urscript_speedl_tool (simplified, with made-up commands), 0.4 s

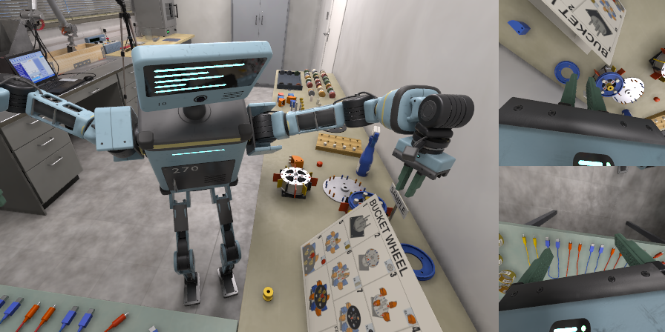R -685 468 475, 0 100 0, 97 0 24, 110. L 409 400 498, -1 100 0, -39 0 92, 18. Base. Camera 708, 2 57 82, 100 -3 0

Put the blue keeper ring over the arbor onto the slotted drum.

right: speedl(in_tool([0.000, 0.000, 0.000, 0.00, 0.00, 0.00]), a=5)
right: rq_move(0)
left: speedl(in_tool([-0.160, -0.035, 0.070, 0.00, 0.00, -1.82]), a=5)
left: rq_move(214)
set_base([0.000, 0.000, 0.000])
